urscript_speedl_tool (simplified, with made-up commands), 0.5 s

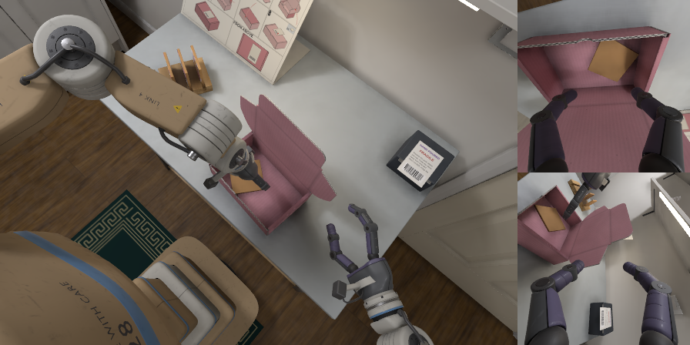R 190 608 119, -27 24 93, 34 -88 33, 59, tips 0 -38 146, 0 38 147. L 9 714 266, 23 95 20, -64 0 77, 83, tips 0 50 146, 0 -49 147. Base. Camera 1670, 4 94 34, 100 -4 0

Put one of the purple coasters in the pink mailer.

right: speedl(in_tool([0.000, 0.000, 0.000, 0.00, 0.00, 0.00]), a=5)
right: rq_move(134)
right: set_thumb([0.000, 0.000, 0.000])
right: set_index([0.000, 0.000, 0.000])
left: speedl(in_tool([-0.003, 0.019, 0.065, 0.21, 0.18, 0.81]), a=5)
left: rq_move(53)
left: set_thumb([0.000, 0.004, 0.000])
left: set_index([0.000, -0.004, 0.000])
set_base([0.000, 0.000, 0.000])
